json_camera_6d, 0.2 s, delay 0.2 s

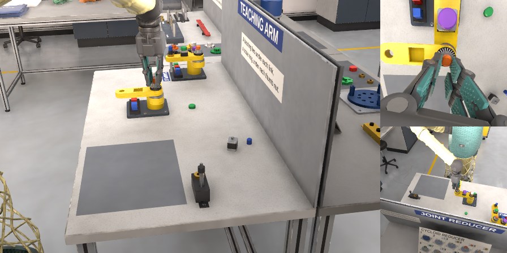R -114 -153 1320, 3 85 53, 99 3 -12, 17. Base. Camera 652, -2 -88 -47
{"arm": {"position": [-0.114, -0.153, 1.320], "rotation": [0.116, -0.526, 0.843, 0.993, 0.033, -0.116], "gripper": 0.017}, "base": [0.000, 0.000, 0.000]}

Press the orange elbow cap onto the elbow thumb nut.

{"arm": {"position": [-0.114, -0.153, 1.320], "rotation": [0.116, -0.526, 0.843, 0.993, 0.033, -0.116], "gripper": 0.032}, "base": [0.000, 0.000, 0.000]}
